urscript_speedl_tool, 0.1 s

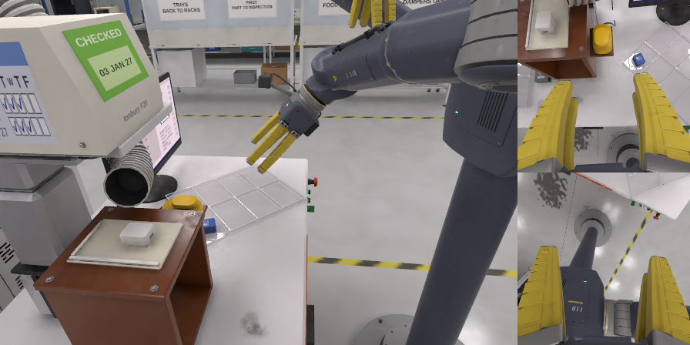R 257 104 828, 0 100 0, -13 0 99, 110. L -17 325 640, -67 74 6, 9 0 100, 80. Camera 691, -2 50 86, 100 4 0

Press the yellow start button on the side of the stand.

speedl(in_tool([0.000, 0.000, 0.000, 0.00, 0.00, 0.00]), a=5) # right
rq_move(0) # right
speedl(in_tool([-0.085, 0.001, -0.150, 0.00, 0.00, 0.00]), a=5) # left
rq_move(38) # left
